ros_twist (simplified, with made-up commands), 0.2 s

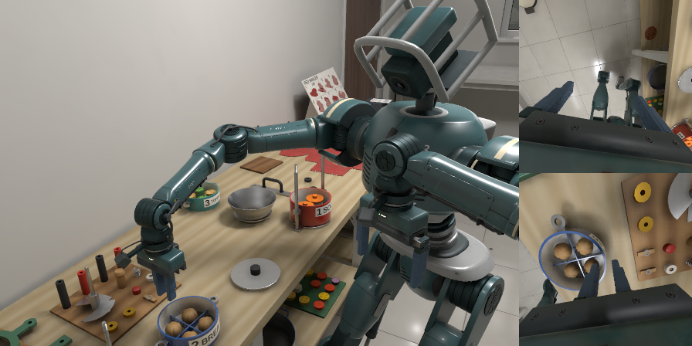R 606 -225 889, 0 -1 -100, 36 -93 1, 24. L 314 161 1061, 0 0 -100, 0 -100 0, 110. Base. Camera 835 570 1526, -49 -77 -40, -83 55 -5

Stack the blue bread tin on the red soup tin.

right_twist: {linear: {x: 0.010, y: 0.005, z: -0.046}, angular: {x: 0.00, y: 0.00, z: 0.00}}
right_gripper: {position: 0.024}
left_twist: {linear: {x: 0.000, y: 0.000, z: 0.000}, angular: {x: 0.00, y: 0.00, z: 0.00}}
left_gripper: {position: 0.110}
cmd_vel: {linear: {x: 0.002, y: 0.001}, angular: {z: 0.00}}
